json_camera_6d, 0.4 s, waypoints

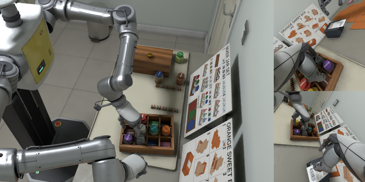R -19 295 941, -1 65 76, 70 -54 47, 32, tips 13 17 134, 16 84 135, 7 47 80, -11 44 72. L -29 175 1166, 2 67 74, -81 -42 41, 36, tips 13 -14 134, 16 -84 136, 7 -48 74, -11 -44 67. Base. Camera 1099, 0 -65 -76
{"right": {"position": [-0.019, 0.295, 0.941], "rotation": [-0.715, -0.534, 0.451, 0.699, -0.538, 0.471], "gripper": 0.032, "thumb": [0.013, 0.017, 0.134], "index": [0.016, 0.084, 0.135], "middle": [0.007, 0.047, 0.080], "ring": [-0.011, 0.044, 0.072]}, "left": {"position": [-0.029, 0.175, 1.166], "rotation": [-0.585, 0.608, -0.537, -0.811, -0.422, 0.405], "gripper": 0.036, "thumb": [0.013, -0.014, 0.134], "index": [0.016, -0.084, 0.136], "middle": [0.007, -0.048, 0.074], "ring": [-0.011, -0.044, 0.067]}, "base": [0.000, 0.000, 0.000]}

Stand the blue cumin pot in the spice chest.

{"right": {"position": [-0.018, 0.294, 0.941], "rotation": [-0.715, -0.534, 0.452, 0.699, -0.538, 0.472], "gripper": 0.031, "thumb": [0.013, 0.017, 0.134], "index": [0.016, 0.084, 0.135], "middle": [0.007, 0.047, 0.080], "ring": [-0.011, 0.044, 0.072]}, "left": {"position": [0.027, 0.063, 1.250], "rotation": [-0.585, 0.611, -0.534, -0.810, -0.415, 0.414], "gripper": 0.035, "thumb": [0.013, -0.015, 0.134], "index": [0.016, -0.085, 0.136], "middle": [0.007, -0.047, 0.080], "ring": [-0.011, -0.043, 0.070]}, "base": [0.000, 0.000, 0.000]}
